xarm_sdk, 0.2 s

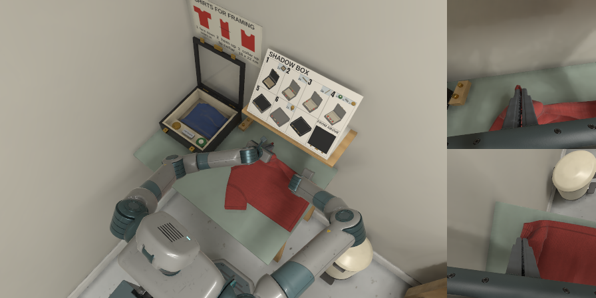R 755 -115 65, 53 0 -85, -85 -2 -53, 2. L 792 129 107, 72 -3 -69, -4 -100 0, 4. Base. Camera 61 -284 1565, 35 36 -87, 61 -79 -9
right.set_servo_cartesian([754.6, -115.0, 64.9, -148.0, -0.5, -89.0])
right.set_gripper_position(11)
left.set_servo_cartesian([792.4, 129.3, 107.0, 180.0, -46.0, -2.1])
left.set_gripper_position(23)
base.move(0.0, 0.0, 0.0)

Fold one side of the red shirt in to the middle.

right.set_servo_cartesian([737.8, -114.0, 59.9, -148.4, -0.5, -89.0])
right.set_gripper_position(5)
left.set_servo_cartesian([773.2, 130.6, 98.8, 179.9, -46.0, -1.9])
left.set_gripper_position(9)
base.move(0.0, -0.1, 0.0)
